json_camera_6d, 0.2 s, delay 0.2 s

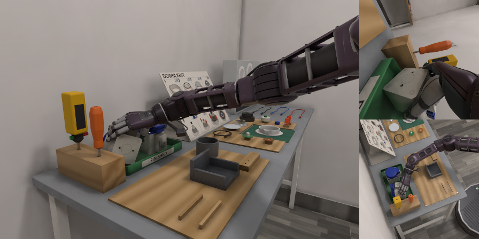R -161 63 669, -61 68 42, -69 -19 -70, 81, tips 11 -11 102, 18 93 101, 3 83 106, -10 83 102, -23 83 88. Base. Camera 283, 0 -97 -23
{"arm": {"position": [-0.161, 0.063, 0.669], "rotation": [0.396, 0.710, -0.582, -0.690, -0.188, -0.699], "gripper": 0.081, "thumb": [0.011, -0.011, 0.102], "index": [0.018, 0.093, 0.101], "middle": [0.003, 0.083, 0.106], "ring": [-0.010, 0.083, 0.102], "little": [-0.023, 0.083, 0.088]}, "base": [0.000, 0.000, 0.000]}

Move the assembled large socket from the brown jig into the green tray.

{"arm": {"position": [-0.162, 0.057, 0.669], "rotation": [0.399, 0.708, -0.582, -0.691, -0.185, -0.698], "gripper": 0.071, "thumb": [0.011, -0.004, 0.104], "index": [0.018, 0.088, 0.104], "middle": [0.004, 0.075, 0.106], "ring": [-0.010, 0.083, 0.102], "little": [-0.023, 0.083, 0.088]}, "base": [0.000, 0.000, 0.000]}
